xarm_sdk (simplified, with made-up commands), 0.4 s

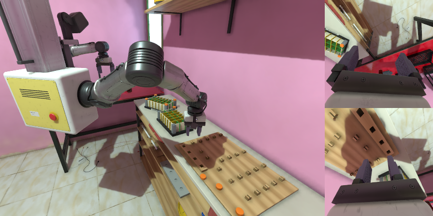R 105 -659 139, 1 1 -100, -22 98 1, 42. L 449 12 336, 0 0 -100, 0 100 0, 94. Base. Camera -544 -677 557, 88 23 -41, 25 -97 -1
right.set_servo_cartesian([104.6, -659.0, 139.2, 179.6, 0.6, -167.3])
right.set_gripper_position(380)
left.set_servo_cartesian([448.6, 12.2, 336.2, -180.0, 0.0, 180.0])
left.set_gripper_position(850)
base.move(0.0, 0.0, 0.0)

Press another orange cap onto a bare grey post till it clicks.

right.set_servo_cartesian([10.1, -699.5, 139.0, 179.7, 0.3, -169.1])
left.set_servo_cartesian([448.6, 12.2, 336.1, -180.0, 0.0, 180.0])
